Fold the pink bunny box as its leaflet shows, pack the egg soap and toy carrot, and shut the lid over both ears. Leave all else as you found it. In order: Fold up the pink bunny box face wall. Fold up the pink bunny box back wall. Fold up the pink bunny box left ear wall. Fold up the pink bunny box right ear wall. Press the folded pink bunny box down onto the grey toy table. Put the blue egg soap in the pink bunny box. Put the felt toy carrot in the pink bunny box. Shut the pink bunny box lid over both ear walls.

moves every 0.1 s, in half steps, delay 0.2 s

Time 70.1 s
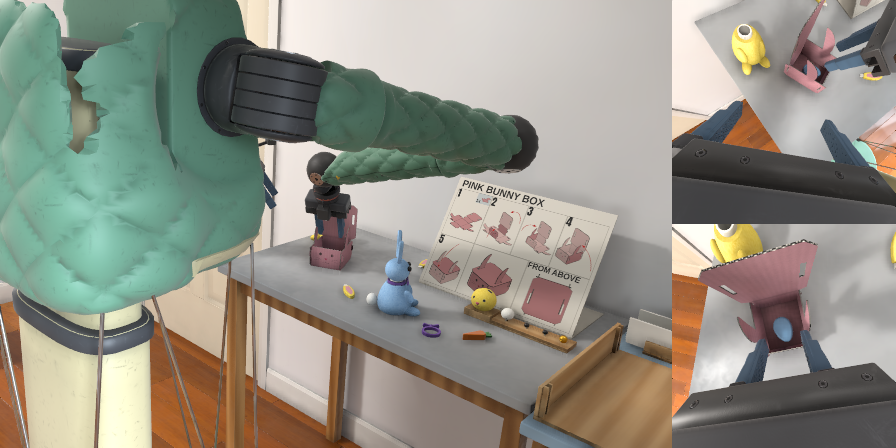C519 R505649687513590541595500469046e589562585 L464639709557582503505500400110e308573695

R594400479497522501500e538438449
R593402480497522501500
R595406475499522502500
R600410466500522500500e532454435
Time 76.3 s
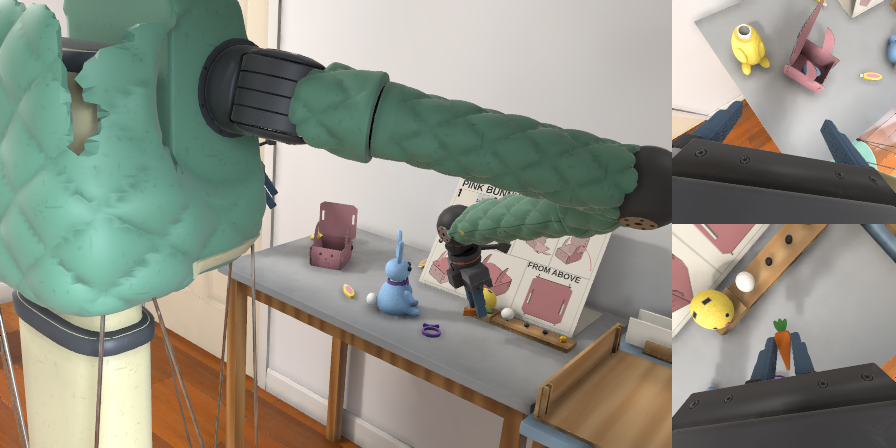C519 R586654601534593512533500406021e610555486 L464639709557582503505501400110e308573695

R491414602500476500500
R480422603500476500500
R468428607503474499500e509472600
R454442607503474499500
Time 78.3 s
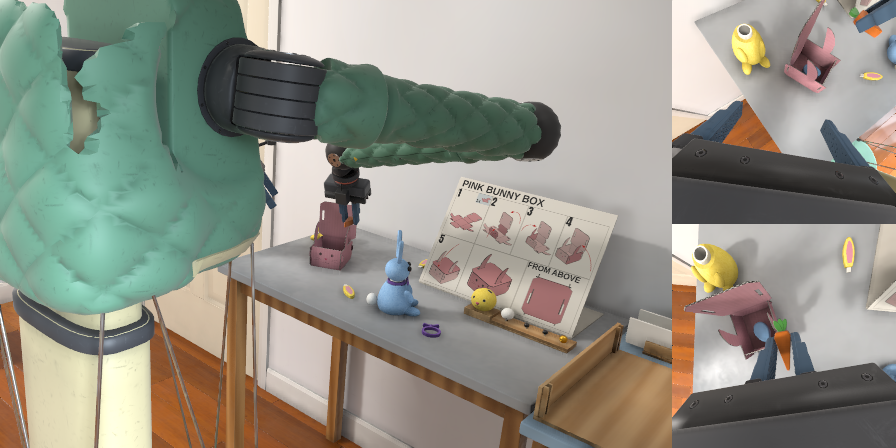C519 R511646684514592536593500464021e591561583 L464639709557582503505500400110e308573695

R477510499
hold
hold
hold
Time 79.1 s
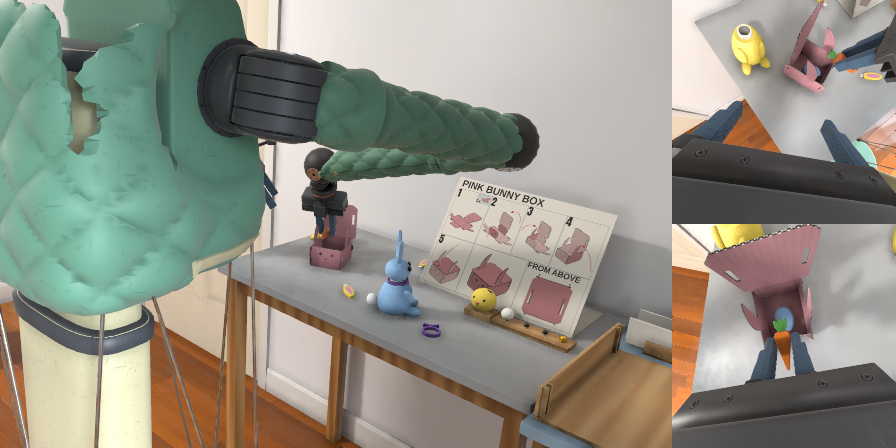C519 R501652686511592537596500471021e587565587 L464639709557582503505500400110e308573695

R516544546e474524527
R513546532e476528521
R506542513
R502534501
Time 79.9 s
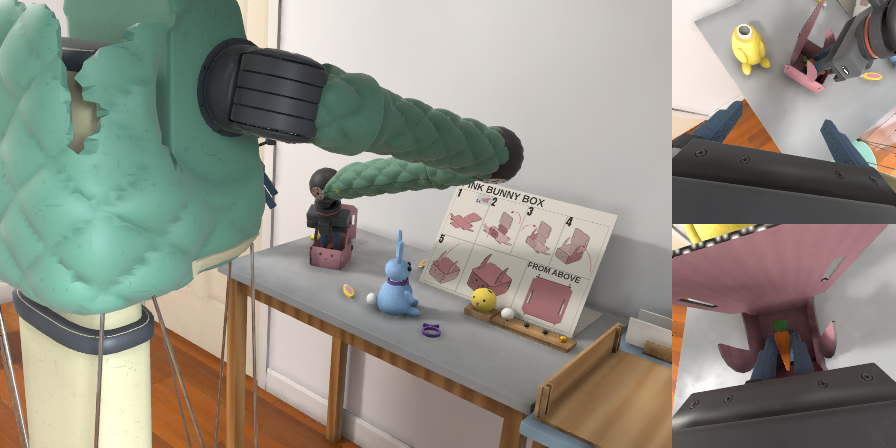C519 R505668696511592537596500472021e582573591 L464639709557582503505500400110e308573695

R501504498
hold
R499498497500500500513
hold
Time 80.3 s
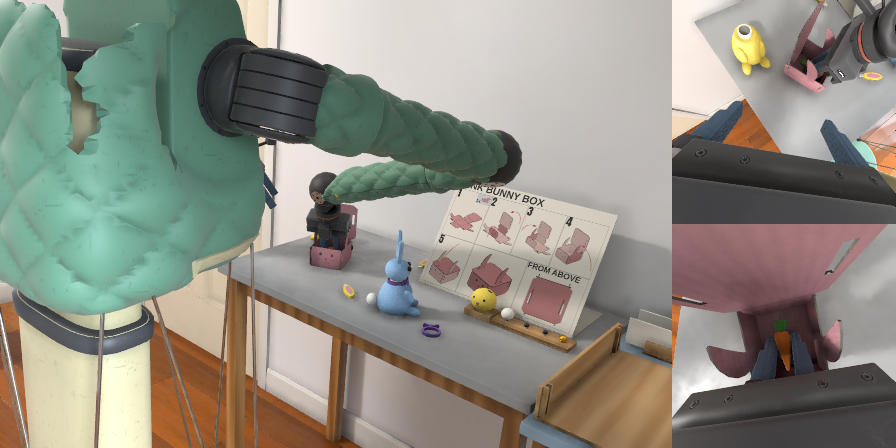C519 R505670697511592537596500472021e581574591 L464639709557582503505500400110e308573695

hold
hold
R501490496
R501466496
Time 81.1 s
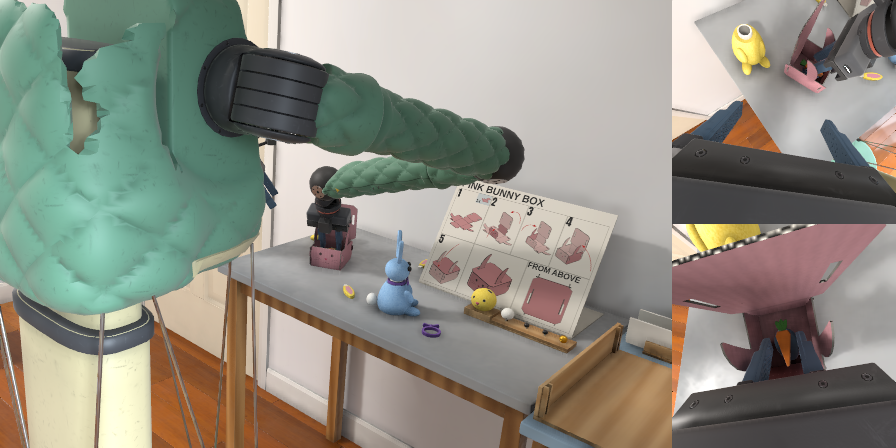C519 R505659696510593535596500472034e583567592 L464639709557582503505500400110e308573695

R503394505472500508500
R506408519470500509500
R511422535467500510500
R514452547470500509500
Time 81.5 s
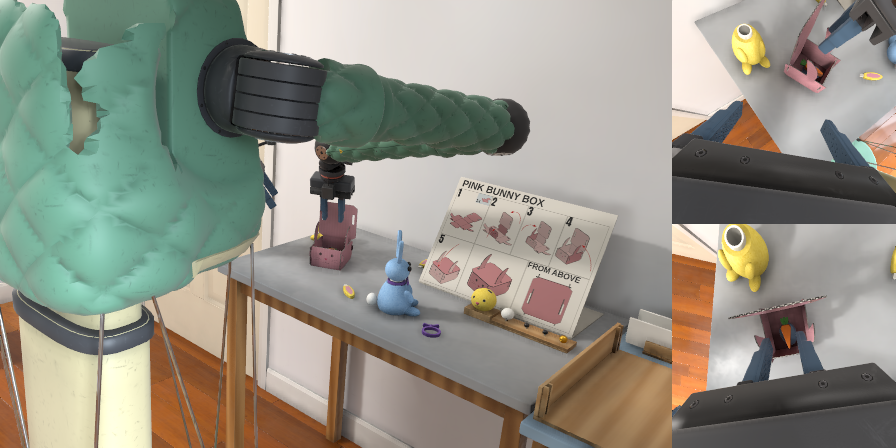C519 R505641698506598520596500472034e583554596 L464639709557582503505500400110e308573695

R514476551477500507500
R510492533486500504500
hold
R503496497500500500500
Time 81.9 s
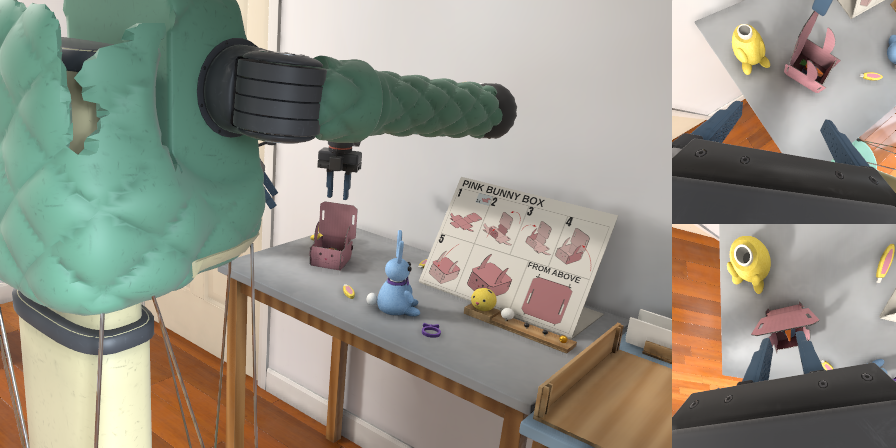C519 R508633708500600500596500472034e576552604 L464639709557582503505500400110e308573695

hold
hold
R501508496502502501500
R502518494
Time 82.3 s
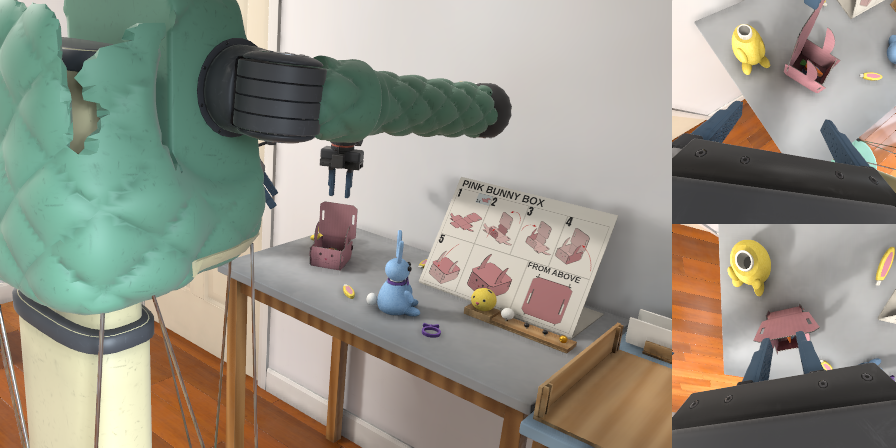C519 R508633708500600499596500472034e576552604 L464639709557582503505501400110e308573695

R503520492
R501514496
R501508498
R499506497
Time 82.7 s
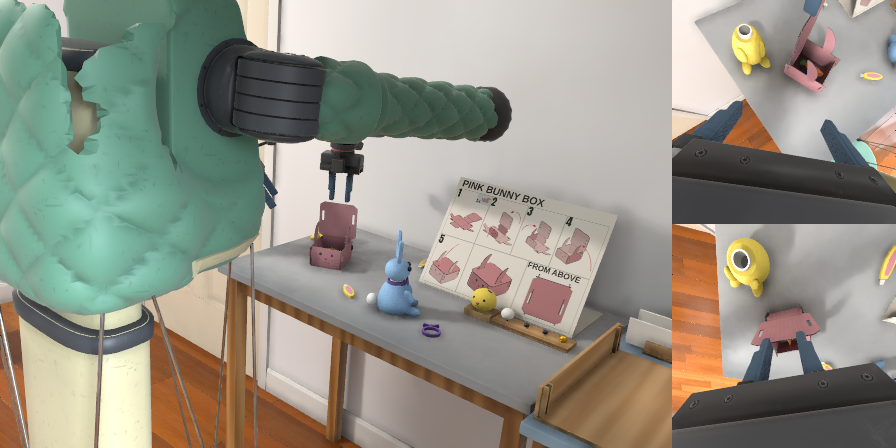C519 R509637708500600500596500471034e576554603 L464639709557582503505500400110e308573695

R500504494
R499506491
R498506487
R495506484
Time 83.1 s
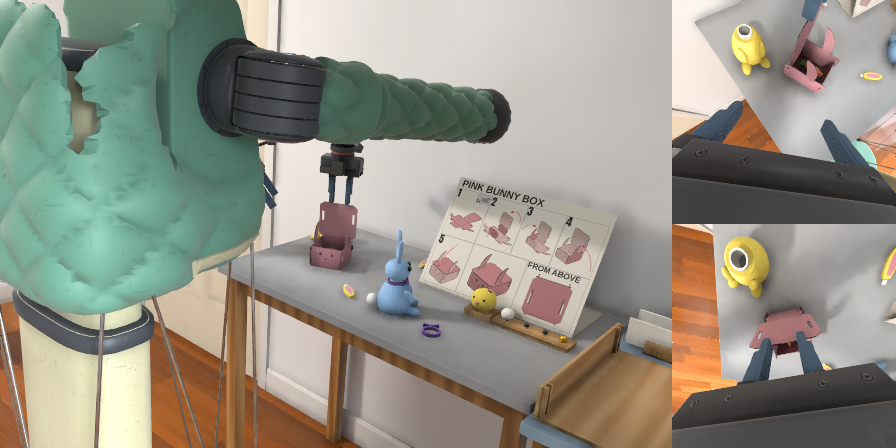C519 R508638707500600500596500471034e576555603 L464639709557582503505500400110e308573695

R494508475
R492510468
R489512463
R488514460
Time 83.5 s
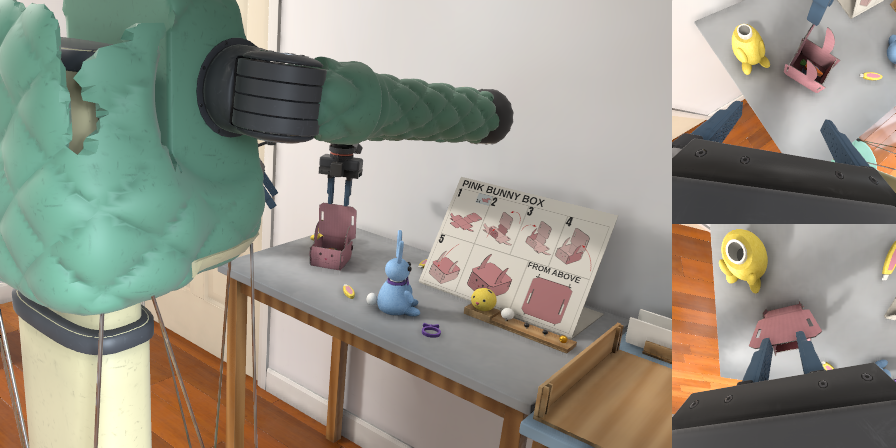C519 R507638704500600500596500471034e578555601 L464639709557582503505500400110e308574695

R488516460e504508493
R489518463
R491516470
R494514475
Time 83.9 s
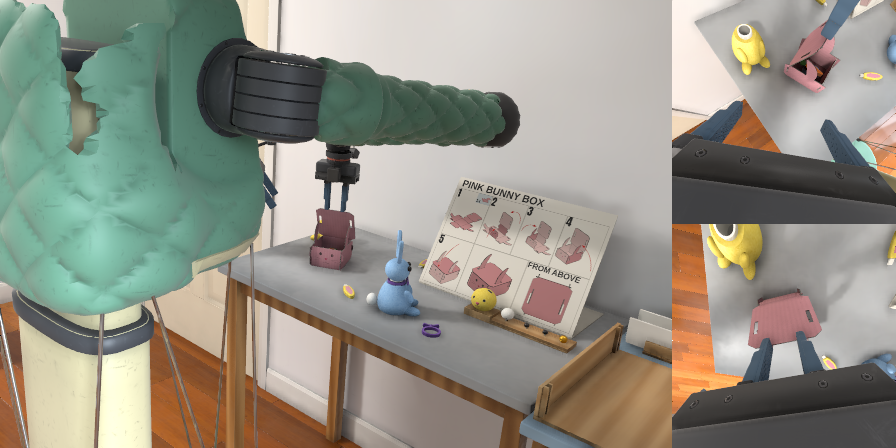C519 R505641696500600500596500471034e580555598 L464639709557582503505500400110e308573695

R495508484
hold
hold
R497506489
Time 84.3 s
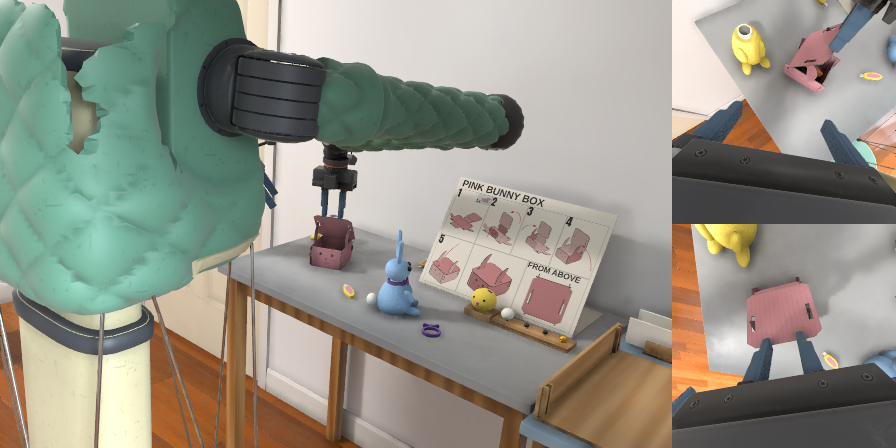C519 R504643693500600500596500471034e581557597 L464639709557582503505500400110e308573695

R494516479
R492526472
R492532472
R492536474
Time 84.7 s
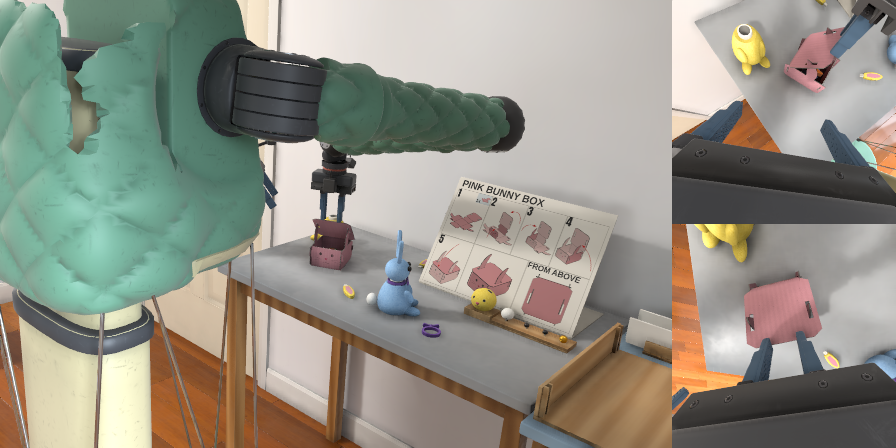C519 R503647689500600500596500471034e582558596 L464639709557582503505500400110e308573695

R493538477
R494540481
R496538486
R497534489
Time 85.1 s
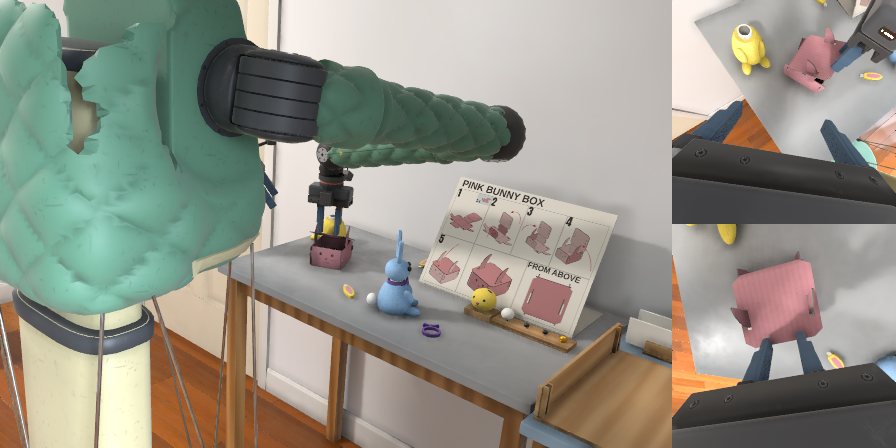C519 R502656685500600500596500471034e582563594 L464639709557582503505500400110e308573695

R499528491
R499522496
R499516497
R499510497
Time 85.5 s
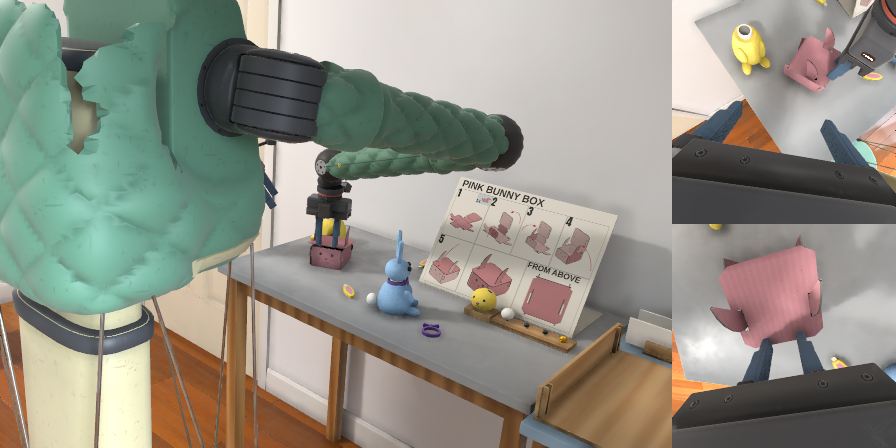C519 R501662684500600500596500471034e581567594 L464639709557582503505500400110e308573695

R499506497
R499506496
hold
hold
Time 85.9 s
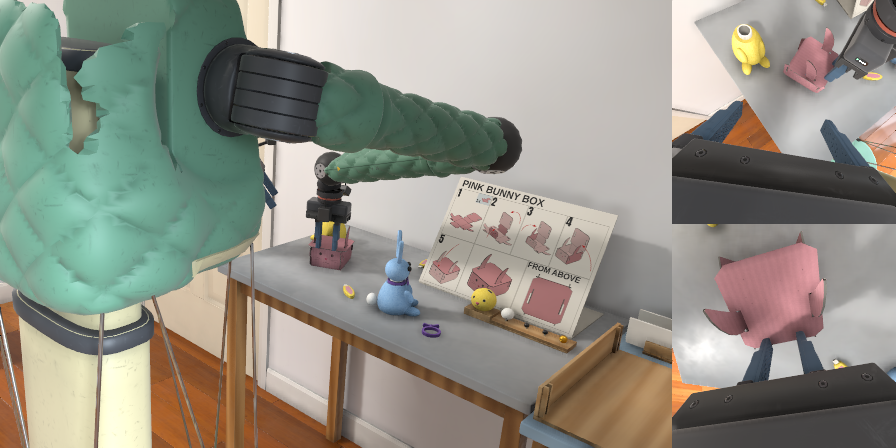C519 R501663684500600500596500471034e581568594 L464639709557582503505500400110e308573695

R498474493507502498500
R497442489515502494523e515466492
R496418482523500493500e525452483
R494418475528500492540
R492432472530500491526
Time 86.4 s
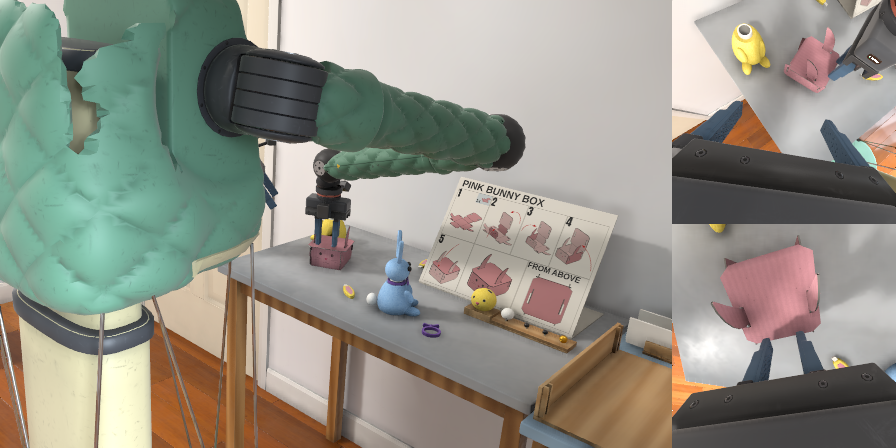C519 R501654683503600510595500470058e585562591 L464639709557582503505500400110e308573695

R494448475528500491533
R493458477526500492500
R494464479523500493500
R494476485
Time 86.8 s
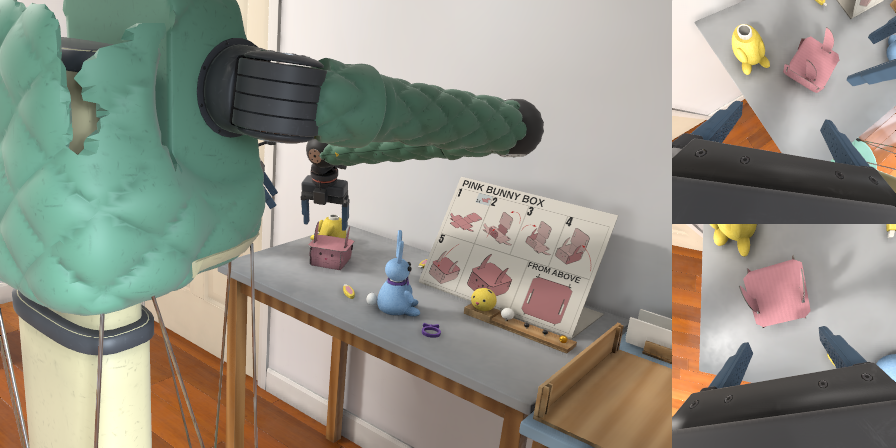C519 R499642678509595530595500470110e590556585 L464639709557582503505500400110e308573695

R498488493505500497500
hold
hold
R499498496
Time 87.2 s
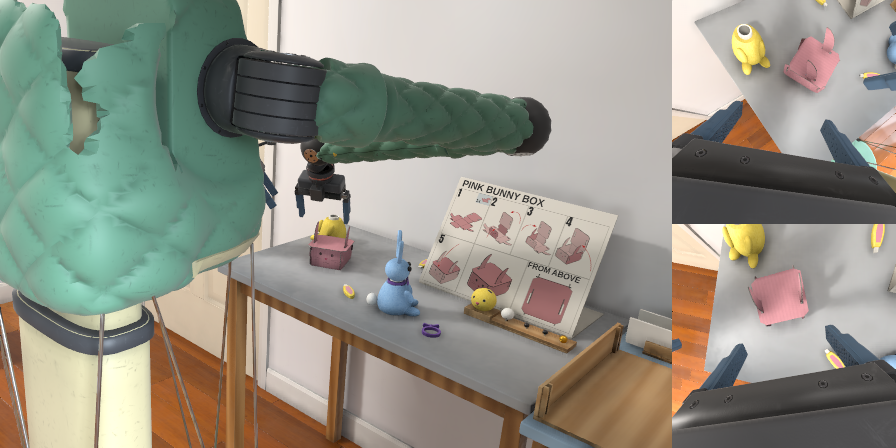C519 R499639676511593536595500470110e591556584 L464639709557582503505500400110e308573695

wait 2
R501500496
hold
R501498496
hold
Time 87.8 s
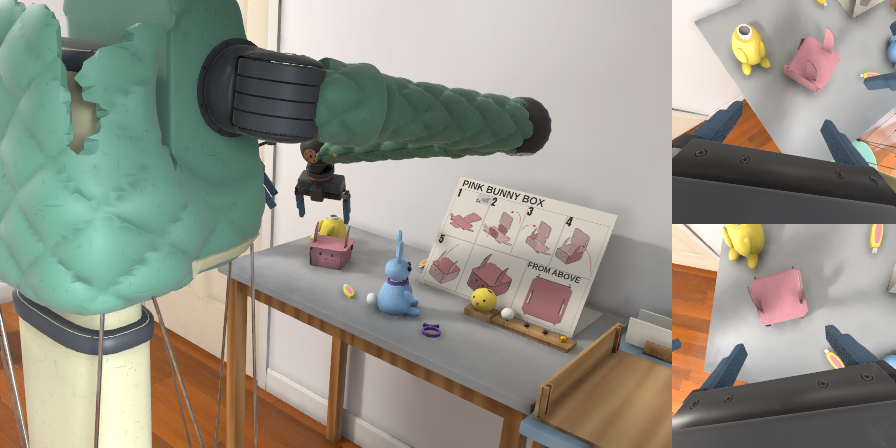C519 R499639676511593536595500470110e591556584 L464639709557582503505500400110e308573695

hold
hold
hold
hold
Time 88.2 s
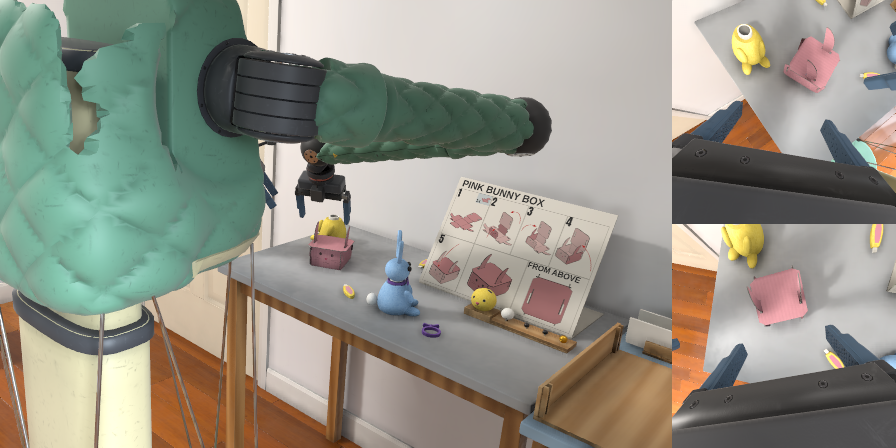C519 R499639676511593536595500470110e591556584 L464639709557582503505500400110e308573695

hold
hold
hold
hold
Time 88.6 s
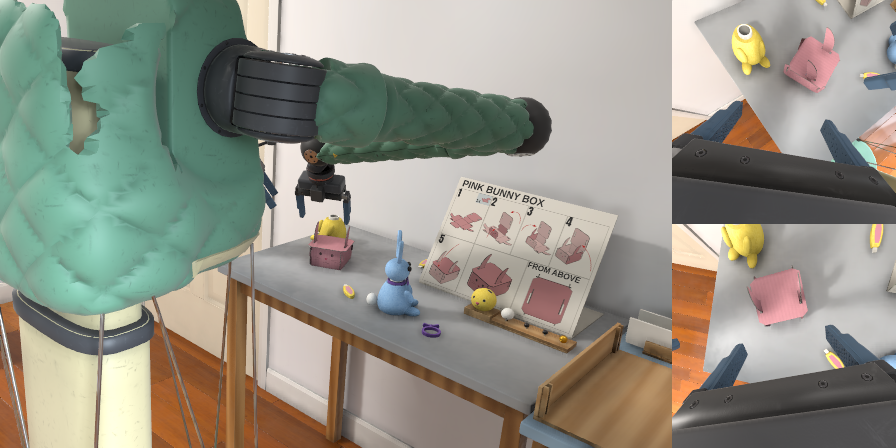C519 R499639676511593536595500470110e591556584 L464639709557582503505500400110e308573695

done
